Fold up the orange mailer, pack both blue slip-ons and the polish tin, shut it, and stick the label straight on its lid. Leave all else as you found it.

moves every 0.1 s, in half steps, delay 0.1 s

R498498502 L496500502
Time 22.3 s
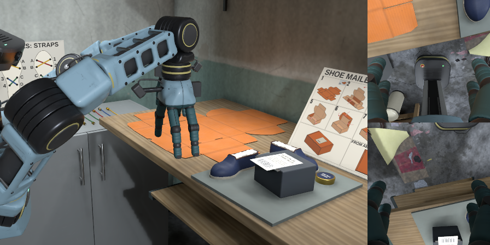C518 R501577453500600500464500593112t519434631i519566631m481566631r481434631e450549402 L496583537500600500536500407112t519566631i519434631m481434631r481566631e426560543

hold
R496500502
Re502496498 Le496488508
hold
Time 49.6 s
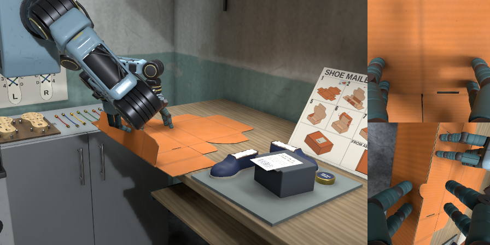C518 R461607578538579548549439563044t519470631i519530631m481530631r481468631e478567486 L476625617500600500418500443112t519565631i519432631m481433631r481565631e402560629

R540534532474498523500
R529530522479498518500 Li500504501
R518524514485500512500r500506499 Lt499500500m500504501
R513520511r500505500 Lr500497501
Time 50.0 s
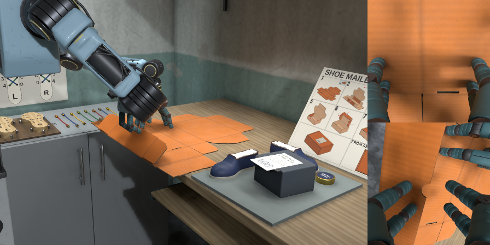C518 R467612583527590534555457571044t519470631i519530631m481530631r481474630e480565493 L476625617500600500418500443112t519565631i519433631m481433631r481565631e401560629

Rr500503500 Li500504501r500498501
R507508504503500499500r500502501
R500496500508498494500r500501501 Li500505502
R485478489516498489500r500501502 Lt499502500m500504502r500499501
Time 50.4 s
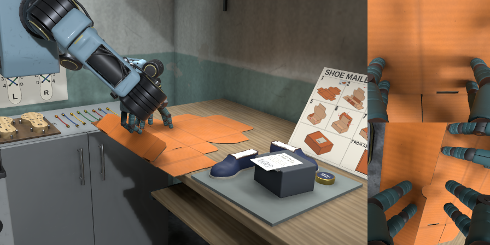C518 R468613583524592530557462573044t519470631i519530631m481530631r481475629e480565495 L476625617500600500418500443112t519565632i519433631m481433631r481565632e402560628

R464460474524498485500r500500502
R442450458528500480500e497504453
R422448443528500480500r500501501 Lt500501499
R411462439525500483500r500501500 Li500503501m500503501
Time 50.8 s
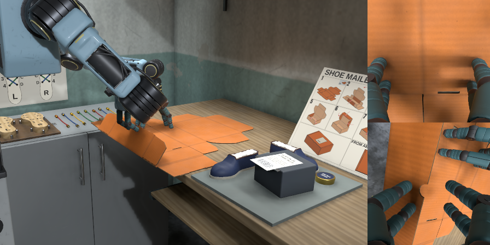C518 R464608581530587539553451569044t519470631i519530631m481530631r481472632e479566490 L477625617500600500418500443112t518566632i519435632m481435632r481566631e401560629

R409482438517500487500r500500499
R424496450511500493500 Lr500497500
R452502467r500498500 Li500502500m500503500
R476502484r500498500
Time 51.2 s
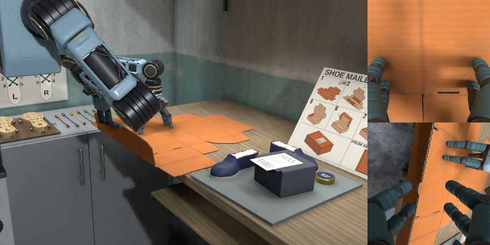C518 R451603571537579548549439563044t519470631i519530631m481530631r481472631e476569485 L477625617500600500418500443112t519566631i519435631m481434631r481566631e401560629

Rr500498500 Lt499500500i500502501
L496510501m500503501
hold
hold
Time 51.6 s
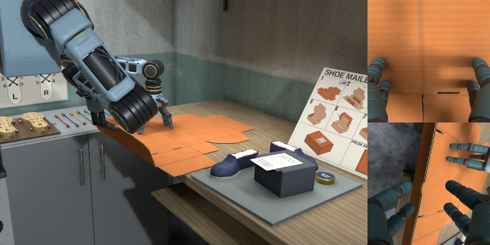C518 R448603569537579549548438562044t519470631i519530631m481530631r481470631e475569484 L477625617500600500417500443112t518566631i519434631m481434631r481566631e401560629

hold
R499502502 Lm500503502
hold
Lt500499500r500498502
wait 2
R482506492482502504500t500488500i500511500m500511500r500488500 L496496501
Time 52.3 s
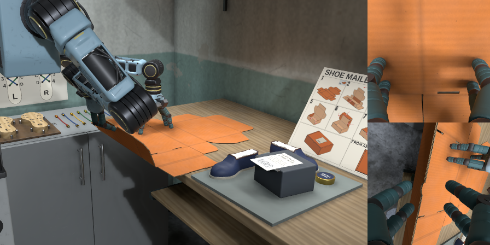C518 R448603569537579549548438562044t519470631i519530631m481530631r481470631e475569484 L476625617500600500417500444112t518566631i519434631m481434631r481566631e401560629

R463510479463502509500t500476500i500523500m500523500r500476500e484518549 L493484496
R448510466451500515500t500471500i500529500m500529500r500471500 L478480478500500500500
R442508453448496519500 L460482455m500501501r500499500
R444510439448496525500r500488499 L443488437500498500500i500499499m500499499r500501499e462516513
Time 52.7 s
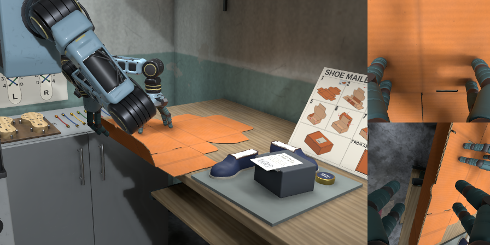C518 R444605567535586537551450570084t519449632i519549632m481549632r481451632e473572489 L476624617500600500417500444112t518566631i519435632m481436632r481564632e401560629

R454516428448496531500 L438494427500496500500m500498499r500502499e461518508
R479532417455502542500 L436500426i500498499m500498499r500502499
R507548416463506549500 L440502427
R533560418480512554500 L452508446
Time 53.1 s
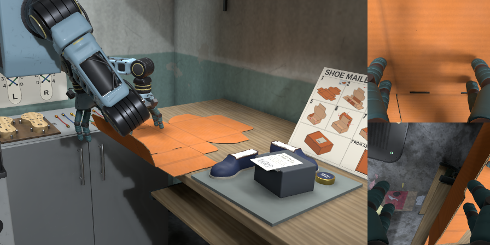C518 R437608556520597512555479581106t519439631i519561631m481561631r481440631e469574490 L467622606501600500418501443112t518566631i519435631m481435632r481565632e394563631

R548564423495514553500 L470512465
R556560426512516546500 L484516484
R560554427523518539500 L494518494
R557546428533520528500 L496518499
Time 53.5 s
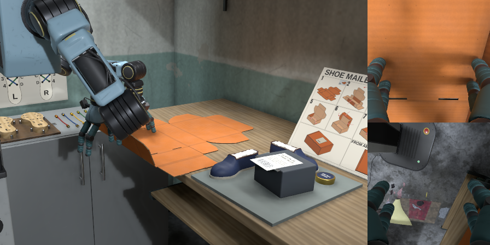C518 R442618544491599505563502578106t519439631i519561631m481561631r481439631e471568469 L461624600500600500418500442112t518566631i519434631m481434631r481566631e391566630

R555540428537522521500 L498516499
R551532428542522512500
R547526429544522506500 L497514501t500501500
R543520432546524500500 Li500501501
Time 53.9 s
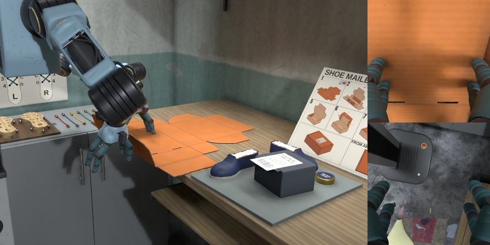C518 R450624533479595524572498570106t519439631i519561631m481561631r481439631e471551447 L461625599500600500418500442112t518566631i519433631m481433631r481566631e391566630

R538514435543522497500
R526508452531516495500 Lt501500501m500501500r500499500
R513504473518508497500
hold
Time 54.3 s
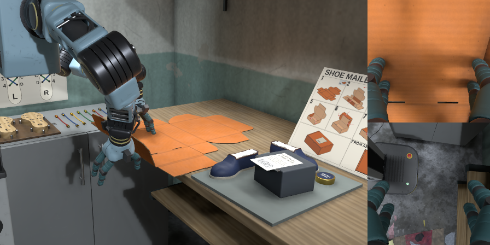C518 R456627524483587545579485560106t519439631i519561631m481561631r481439631e471533437 L461625599500600500418500442112t518566631i519433631m481433631r481567631e391566630

hold
Li500502501m500501501
Lr500498501
R513504498498502487500t500504500i500496500m500496500r500505500 Lt500499500
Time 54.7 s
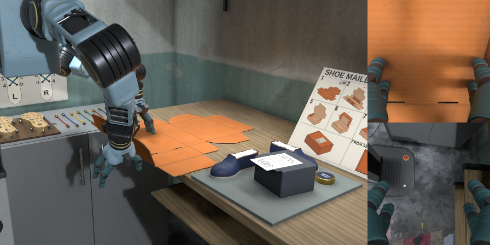C518 R458627522484585550580481557106t519439631i519561631m481561631r481439631e471531437 L461625599500600500418500442112t519567632i519433631m481434631r481567631e391566630

R539512496495506463500 Lt500499499
R565514502496510448500t500504500i500496500m500496500r500505500 Li500502500m500502500
R581506516499512445500t500504500i500496500m500496500r500505500 Lr500498501
R584496534503510459500t500504500i500496500m500496500r500505500
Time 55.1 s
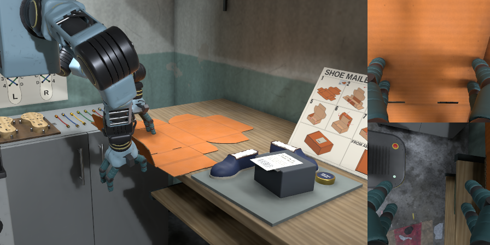C518 R464629521501587549577468556097t519443632i519557631m481557631r481444631e470532436 L461625599500600500418500442112t518566630i519433631m481433631r481567631e391566630

R579484549502506480500t500504500i500496500m500496500r500505500 Lm500502501
R563472563503498505500t500504500i500496500m500496500r500505500
R546460572506492527500t500504500i500496500m500496500r500505500 Lt501499501i500503501
R524452580506488544500t500504500i500497500m500496500r500505500
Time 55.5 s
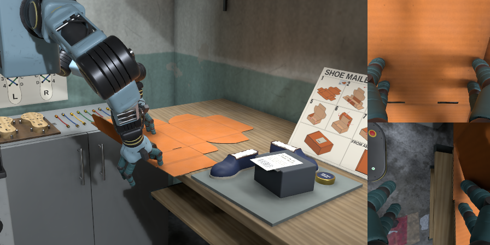C518 R476627529510586549575460553086t519448632i519550632m481552631r481450631e470537438 L461625599500600500418500442112t518566630i519433630m481433631r481567631e391566630

R505448582508488553500t500504500i500497500m500496500r500505500
R489450578509490549500t500504499i500497499m500496499r500505500 Li500503502m500503502r500497502
R477458568510492539500t500504500i500497499m500496500r500505500 Lt500499501
R475468557508496526500t500504500i500497500m500496500r500505500
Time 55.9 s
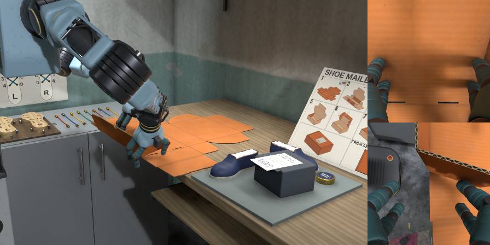C518 R477620541485584552580479557075t519454631i519545631m481547631r481456631e474540443 L461625599500600500418500442112t519567631i519434631m481434631r481567631e391566630

R477478543504498514500t500505500i500495500m500495500r500505500 Lr500496501
R482486536i500495500r500505500 Lt500498501r500496501
R484492529t500505500m500495500r500505500
R488496523499500502500t500505500i500495500m500495500r500505500
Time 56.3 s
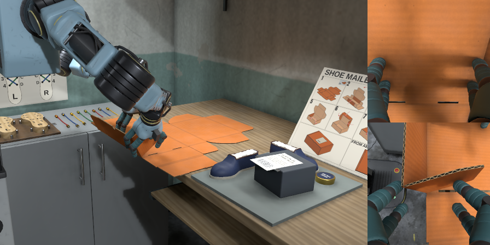C518 R474616547477581554581484557065t519459631i519540631m481543631r481461631e476545447 L461625599500600500418500442112t519566631i519434631m481434631r481567631e391566630

R489498520t500505500i500495500m500495500r500505500 Lm500503500
R492498516t500505500i500495500m500495500r500505500
R492498516t500505500i500495500m500495500r500505500
R493498515t500505500i500495500m500495500r500505500 Lm500503501
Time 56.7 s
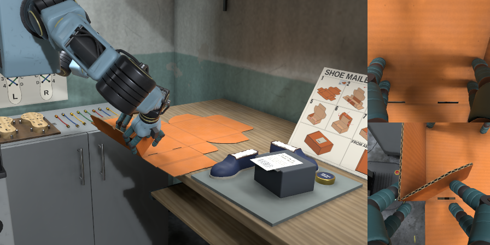C518 R472616551477581554581485557054t519465631i519535631m481537631r481466631e476547449 L461625599500600500418500442112t518566631i519434631m481434631r481567631e391566630

R492500512t500505500i500495500m500495500r500505500
R492500512t500499500i500495500m500495500r500505500
R492500512t500499500i500500499m500495500r500505500e505504510 Lr500496501
R492500512499500502500i500501500m500495500r500505500 Lr500495502
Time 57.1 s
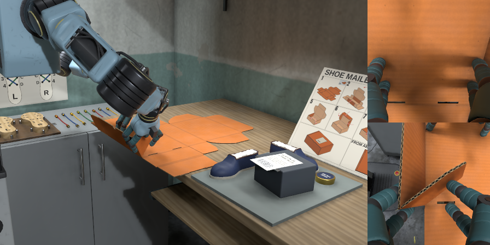C518 R471616552477581554581485557048t518467631i519531631m481532631r481472631e476549450 L461625599500600500418500442112t518566631i519434631m481434631r481567631e391566630

R492500510m500495500r500505500 Lt501498500m500503502
R491500510m500495500r500500499 Li500504501
R488500511m500495500r500499500
R486500510m500495500
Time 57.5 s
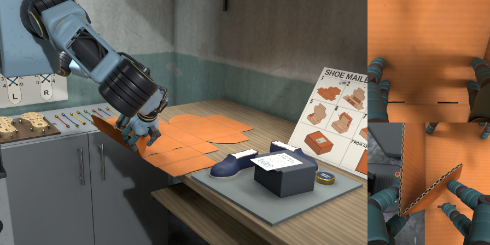C518 R470616554476581554581486557050t518466631i519533631m481526631r481474631e477549451 L461625599500600500418500442112t519566631i519434631m481433631r481566631e391566630

R484500510497500501500m500495500 Lt500498501
R485500508497500503500m500495500
R485500506496498505500m500495500
R486502504496498505500m500495500 Lm500504501
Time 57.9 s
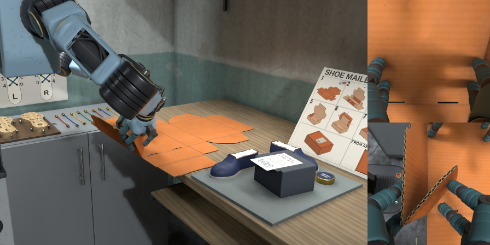C518 R468616555475581553581487557050t518466631i519533631m481521631r481473631e477551453 L461625599500600500418500442112t519566631i519434631m481433631r481566631e391566630

R488502504496500505500m500495500 Li500504502
R491500503496500505500m500495500
R492500504496500505500m500495500
R497500503496500505500t500505499i500493499m500494498r500507498
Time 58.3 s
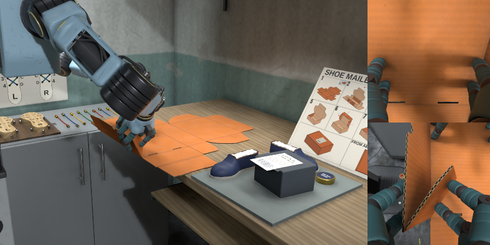C518 R466616555473581551581490558050t518466631i519533631m481516631r481473631e477552454 L461625599500600500418500442112t519566631i519434631m481434631r481566631e391566630

R501500504496500505500t500506499i500490499m500492497r500510498
R503500505496500505500t500507499i500490498m500492497r500510498 Lr500494502
Rt500507499i500491498m500490496r500509498 Lm500504502
Rt500507499i500492498m500488496r500509498
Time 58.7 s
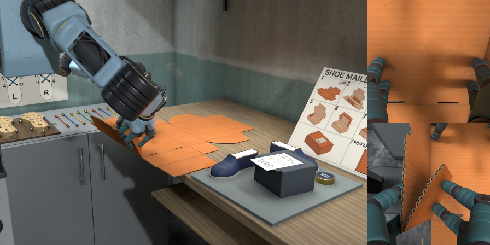C518 R466616556471582549581494558036t518472630i519524630m481512630r481481630e477553455 L461625599500600500418500442112t519566631i519434631m481434631r481566631e391566630

Rt500507499i500492498m500488496r500510497
Rt500507499i500492498m500488496r500511497
Rt500507499i500492498m500488496r500513496 Lt500498501
Rt500507498i500492498m500488495r500514495
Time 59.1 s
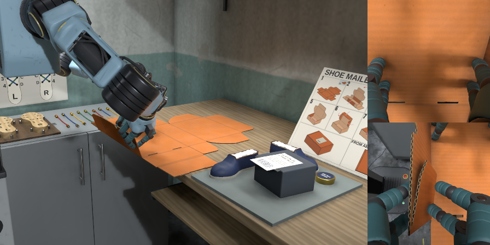C518 R466616556470582549581495558020t518479629i519515628m481505629r481486629e478553455 L461625599500600500418500442112t519566631i519433631m481434631r481566631e391566630

Rt500506499i500493498m500486494r500514495
Rt500506498i500494498m500484492r500515494
Ri500495499m500482491r500516494
Rt500505498i500496498m500480489r500516492 Li500505501
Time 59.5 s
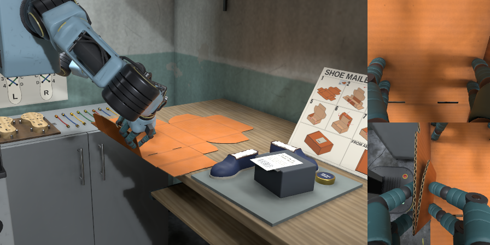C518 R466616556470582549581494558008t519483629i519507626m481505630r481488629e478553455 L461625599500600500418500442112t519566631i519434631m481434631r481566631e391566630

Rm500482491r500515494
R500500500t500502500i500499500m500492497r500506498
R502498501t500499500i500502500m500501500r500499500 Li500505502
R504496499t500497500i500504501m500503500r500497500 Lm500505501
R507490498t500495500i500506501m500505500r500496500
R513480492t500484501i500518503m500526500r500483500
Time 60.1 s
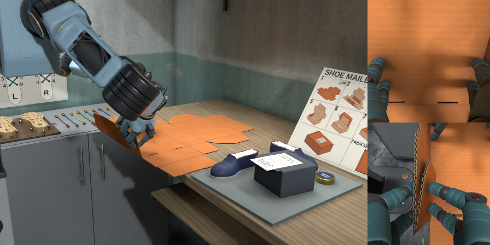C518 R467616556470582549581495558010t519481629i519507626m481507630r481486630e478553455 L461625599500600500418500442112t519566631i519434631m481434631r481566631e391566630

R518466485t500468501i500536505m500537501r500467500 Lm500505502
R523450476t500466501i500550501m500540500r500458498
R528438467t500480500i500534501m500527500r500473500
R529430463t500495500i500515499r500489500
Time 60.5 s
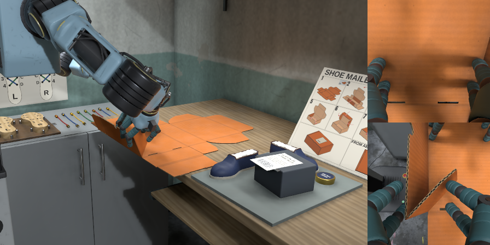C518 R469611554470582549581495558071t519452631i519539631m481539632r481458631e478549453 L461625599500600500418500442112t519566631i519434631m481434631r481566631e391566630

R531428462499502502500i500501500 Li500505503r500494503
R542444474496520513500i500498501
R560466490490546530500
R579490509488568544500
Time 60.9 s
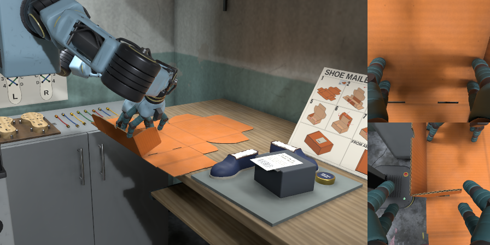C518 R475600548471582550583496556091t519446631i519554631m481553631r481447631e479540447 L461625599500600500418500442112t519566631i519434631m481434631r481566631e391566630

R589506523488580551500 Lm500505502
R598516530488584555500 Lt500498501r500494502
R600522535488586555500 Li500505501
R603526538488586557500 L496514501504498495500
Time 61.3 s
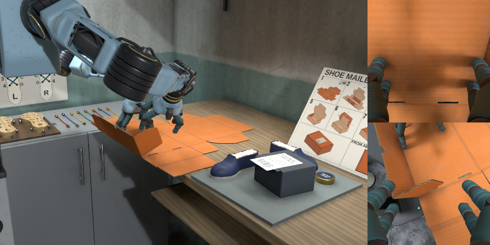C518 R488600550470578556595522520090t519447631i519553631m481553631r481447631e480542449 L461625599500600500418500442112t519566631i519434632m481434631r481566631e391566630

R607530539489584558500 L496512499508498490500
R608534542491584558500 L494510498512500483500
R608536542493584561500 L494510498515500480500m500504502r500493502
R610536543493584561500e517534569 L492510497516500478500t500497501
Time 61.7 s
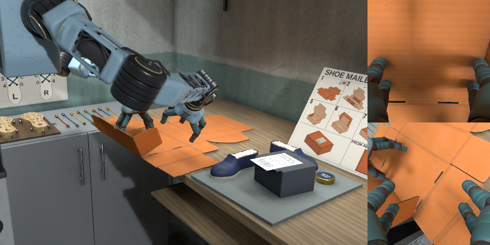C518 R505604557473572564582552476090t519447631i519553631m481553631r481447631e482549457 L461625599504600503419505442112t518567631i519435631m481435631r481567631e390566630

R610538545495582561500 L494510498516500478500
R611540545496582562500 L494510498515500480500t500496501
R607542546499580561500 L496510499512500483500i500504501r500493502
R573536547500562546500 L497512501508500488500t501496502m500503501
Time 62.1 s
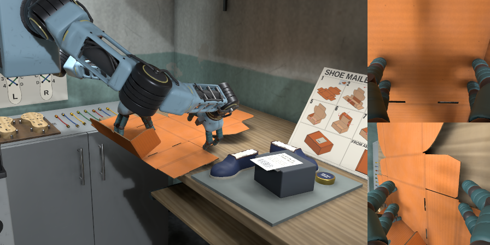C518 R523610563480566573541573446090t519447631i519553631m481553631r481447631e484554469 L460624599514598510420518443112t518566631i519435631m481434632r481566631e386567631

R529526547499538527500
R498514537 L499512502i500503501
R491508522
Lr500493503
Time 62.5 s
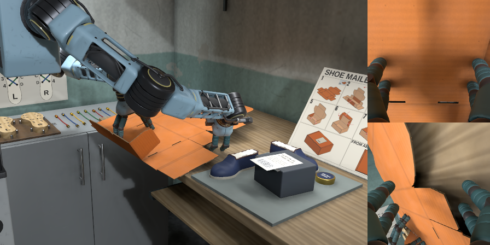C518 R531614571486562577510578439090t519447631i519553631m481553631r481447631e485558479 L460624599519597512421522444112t519566631i519435631m481434631r481566631e385567632

R499502504501502498500
hold
Li500502502
hold
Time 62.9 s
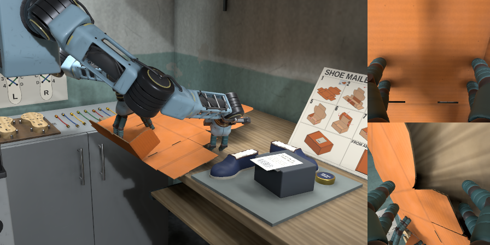C518 R531614572487562577509578439090t519447631i519553631m481553631r481447631e485558479 L460624599519597512420522444112t519566631i519435631m481434631r481566631e385567632

R494500506
R485502520
R474502536 Li500503501
R469502544 L501514503503498499500t500497501m500503501
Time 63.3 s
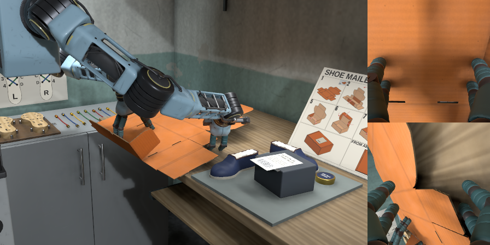C518 R530614573488562578509579439090t519447631i519553631m481553631r481447631e485558479 L460624599519597512420522444112t519566631i519434632m481434631r481566631e385567632

R470500541 L501514503499498504500
R480500527 L503516503494498511500i500502501
Rm500499500 L504518506488500517500i500502500
R490498511 L504518506485500520500
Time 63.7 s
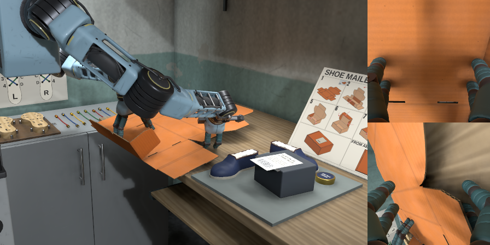C518 R526614578488562577510578439090t519447631i519553631m481556630r481447631e484559481 L460624599516598511420519443112t518566631i519434632m481434631r481566631e386567631

R490488511m500496501 L503518505485500520500
R489474515m500496501 L503518505487500519500m500503500
R486460518m500496501 L501516503491500514500
R482454523
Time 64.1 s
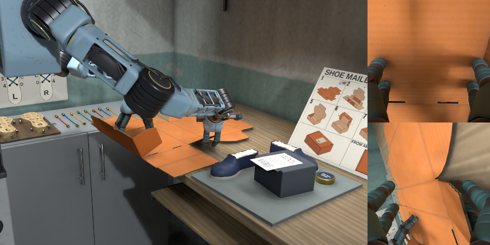C518 R525613580487562577510578439090t519447631i519553631m481554631r481447631e485559481 L461625599503600502418504442112t518566631i519434631m481434631r481566631e390566630

R477454530e513482498 L497514501t501497501
R472460539 Li500503501
R469468544 Lm500503502
R465476549
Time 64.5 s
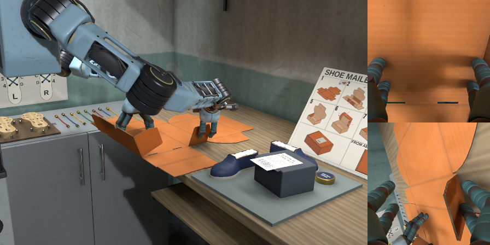C518 R522606584488562578509578439090t519447631i519553631m481554631r481447631e486556480 L461625599500600500418500442112t519566631i519434631m481434630r481566631e391566630

R462488551m500497500 L497514501500498500500m500503502
R462498551m500496500 Lt500497500
R463510549
R467520544
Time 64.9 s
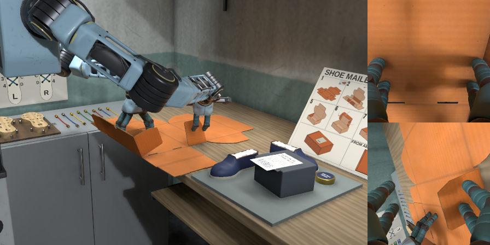C518 R516604592488562578509578439090t519447631i519553631m481553631r481447631e487556483 L461625599500600500419500442112t519565631i519434631m481433631r481566631e391566630

R470526541 Lt501498501r500494502
R476532534m500499501 Li500504502m500504502
R480534527m500500501 L499510502
R482536522 L499500502t500498501r500495502
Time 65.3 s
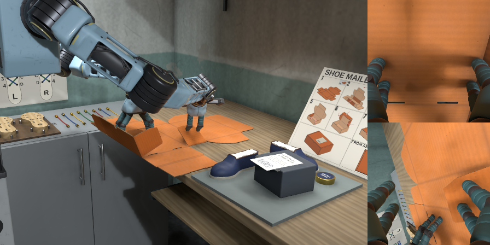C518 R512607598488562578509579439090t519447631i519553631m481551631r481447631e486558488 L461625599500600500419500442112t519565631i519433631m481433631r481566631e391566630

R486532516m500501500 L501488504e503492509
R490526511m500501500 L499474510t500499501
R494518506 L498466514500500500500
R495510503m500502500 Lt500502500i500499500m500499500r500501500
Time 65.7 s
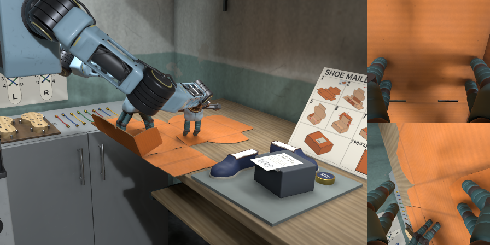C518 R510613601487562577509578439090t519447631i519553631m481551632r481447631e484561491 L461624600500600500419500442112t519564631i519436632m481436632r481562633e391566631

L496484505i500498499m500498499r500504499
Rm500506499 Li500497499
Ri500502499m500507499 Li500498499m500498499r500503499
Rm500508498 Lr500502499
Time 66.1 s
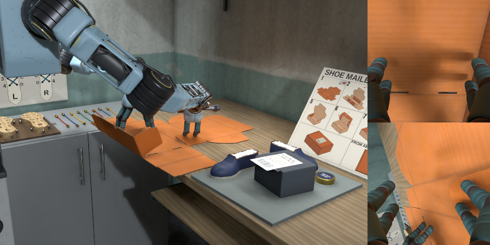C518 R510613601488562577509578438089t519447631i519551632m481548632r481447631e484561492 L461621601500600500419500442112t519566631i519435632m481435632r481564632e391564632

Ri500503499m500509498
Rm500510498
Ri500504500m500511499
Rm500512498 L499500502
hold
Rm500513498
Rm500513498
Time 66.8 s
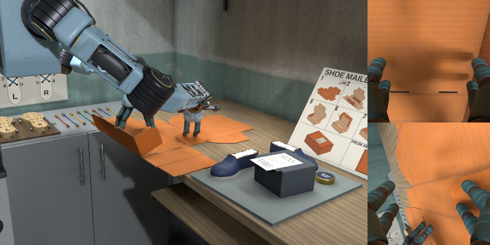C518 R510613602488562577509578438090t519447631i519552631m481549631r481447631e484561492 L461620601500600500419500442112t519566631i519434631m481434631r481566631e391564632

Ri500504500m500514498
Rm500514498
R496506499t500497500i500507499m500518496r500497500 L497500503t500497500i500504500m500503500r500496500
R496488494t500488500i500518498m500530493r500487500 L477496530499518496500t500494502i500508503m500508503r500492503
R497464489t500488500i500520497m500532491 L452488568499538491500t500499500i500502500m500502500r500498500
R502434475i500520496m500531490e521470461 L426484598501556485500t500495501i500510502m500509502r500491502
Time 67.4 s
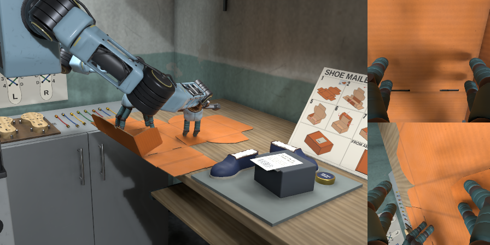C518 R510612602488562577509578439104t519439631i519560632m481556633r481440631e484560492 L459620603501600500416501445108t519562632i519438632m481438633r481562633e390564633

R503408465501498498500i500510497 L407482608501562484500t500483503i500528503m500527503r500473503
R487408468496480486500i500498501 L389484600500558481500t500499500i500501500m500500499r500500499
R463434479489456469500i500493502m500496502 L374490587501548479500t500491501i500515501m500515501r500486501
R446464486483436456500i500493502m500487507 L364498562495530477500t500509497i500485496m500486496r500514496
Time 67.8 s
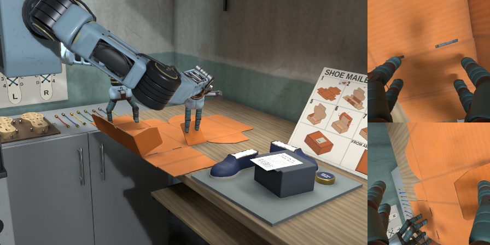C518 R510601598488563577512578438112t518434631i519573629m481582623r481434631e488555485 L448618618509600499405508471083t519552634i519454635m481453635r481547635e371557645

R439482488479426449500m500485507 L355506537489512477500
R442490483476422446500m500489505 L353514506482488479500
R444494477476420446500m500493503 L353518479474470483500
R447498470475418448500 L359524456466456489500
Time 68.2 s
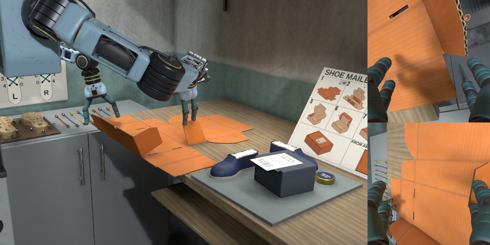C518 R500597595479576561557560444112t518434631i519566631m481569630r481434631e491551487 L423619625523597492405521479104t519561632i519441632m481440632r481559632e344542650

R450500467475418449500 L364530440461448491500
R454502462474416451500e516466528 L383536421458448494500
R454504460473416453500 L405540404456454494500
R456504456473414455500 L459532388464474488500
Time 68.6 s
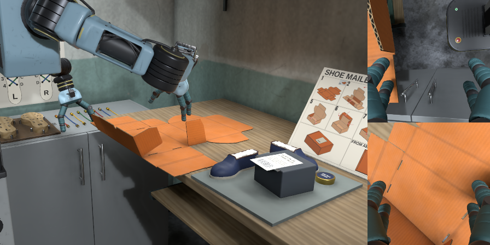C518 R492597590480589541590533471112t518434631i519566631m481566631r481434631e493546491 L403624616532593480415519450106t519561631i519439631m481439631r481561631e331525648

R456506454472412457500 L509522383475492481500
R459508453473412460500 L533510406485502480500
R461510453472412463500 L528502442
R462512456471410467500
